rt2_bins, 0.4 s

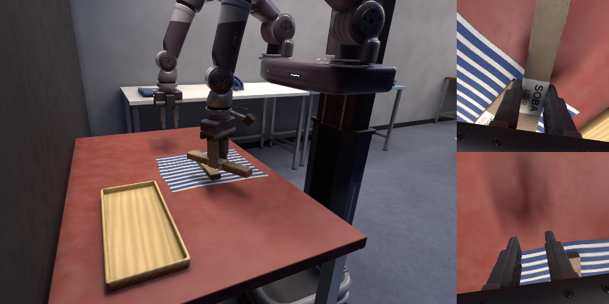R 491 -198 900, 0 0 -100, -100 0 0, 34. L 426 131 875, 0 0 -100, 86 52 0, 31. Base. Camera 685 785 1174, -38 -85 -36, -92 40 3

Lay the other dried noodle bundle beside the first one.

0 128 128 128 128 128 128 163 125 54 129 128 128 52 180 128 128 128
